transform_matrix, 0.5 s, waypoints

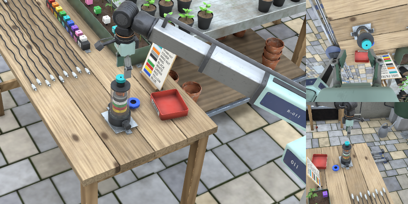R 528 -614 289, 0 1 -100, -13 -99 -1, 61. Base. Camera 1253 625 1421, -43 -61 -67, -85 52 7
matrix: 0.991 -0.131 -0.001 0.528 -0.131 -0.991 0.006 -0.614 -0.002 -0.005 -1.000 0.289; gripper: 0.061
base: 0.000 0.000 0.000

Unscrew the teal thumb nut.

matrix: 0.928 -0.373 0.003 0.524 -0.373 -0.928 0.004 -0.656 0.001 -0.005 -1.000 0.281
